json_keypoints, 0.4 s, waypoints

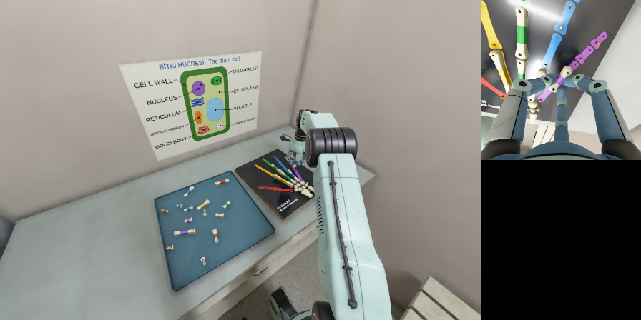R 478 -435 66, 1 1 -100, -21 -98 -1, 11, tips 0 -16 147, 10 8 144, -9 8 145. Base. Camera 53 165 646, 65 -41 -64, -53 -85 0
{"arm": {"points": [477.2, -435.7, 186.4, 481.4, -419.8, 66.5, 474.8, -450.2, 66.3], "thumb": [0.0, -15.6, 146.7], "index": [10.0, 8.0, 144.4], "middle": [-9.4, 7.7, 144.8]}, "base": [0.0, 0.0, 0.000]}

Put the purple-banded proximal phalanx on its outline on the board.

{"arm": {"points": [479.2, -451.1, 175.3, 482.8, -441.6, 55.4, 477.3, -460.8, 55.3], "thumb": [0.0, -9.1, 144.0], "index": [7.7, 3.9, 142.9], "middle": [-7.2, 3.9, 143.1]}}
